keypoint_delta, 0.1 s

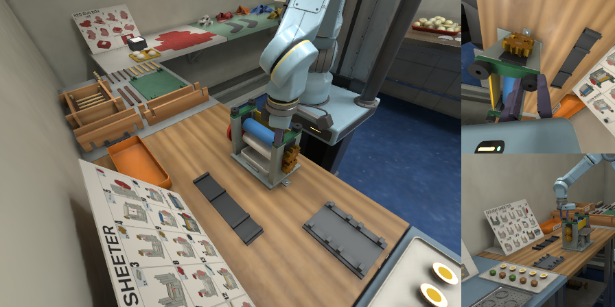R 96 341 387, 1 100 1, -36 1 -93, 23. Base. Camera 539, -4 70 71, 100 6 0

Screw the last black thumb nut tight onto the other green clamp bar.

R494502503502500474502500529 B500500500
